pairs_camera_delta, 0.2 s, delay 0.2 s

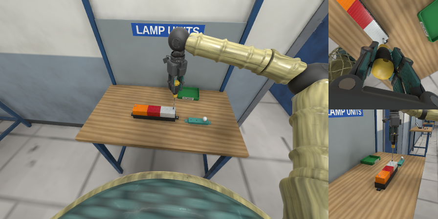R 60 -121 663, 1 68 74, 89 -34 30, 32. Camera 656, 0 -68 -73

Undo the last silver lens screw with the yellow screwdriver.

position x=+0 y=+1 z=+3 rotation rx=-0.4 ry=-11.1 rz=-12.0 grip=-9
